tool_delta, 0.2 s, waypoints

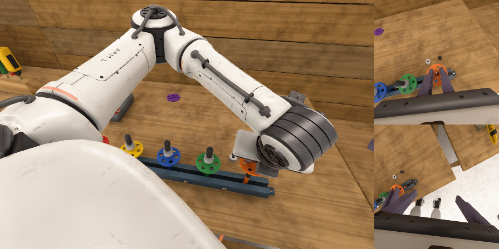R 373 222 148, 0 100 0, 66 0 -75, 128. L 179 371 278, 18 84 51, 94 0 -33, 22. Base. Head 49 42. Camera 515, 0 67 74, 100 0 0

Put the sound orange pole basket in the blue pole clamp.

R500500500 L491500515500500500478 B500500500
